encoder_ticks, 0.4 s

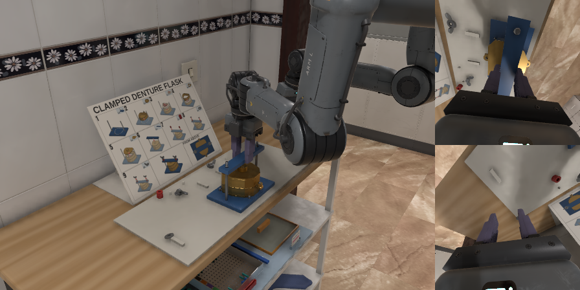R joints -10 -6 12 105 5 -80 9, 414 -300 141, 24 0 -97, 43 89 11, 44. L joints 3 -2 -36 89 -1 -92 128, 374 -2 128, 0 -1 -100, -100 -1 0, 32. Torso joints 696. Base. Camera -168 791 633, 56 -70 -44, -78 -62 -1
1935,1976,2181,3240,2103,1137,2146,44,2081,2020,1638,3056,2039,999,3499,32,696,0,0,2048

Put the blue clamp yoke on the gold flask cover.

1935,1976,2181,3240,2103,1137,2146,44,2082,2019,1638,3039,2041,1015,3497,0,697,0,0,2048
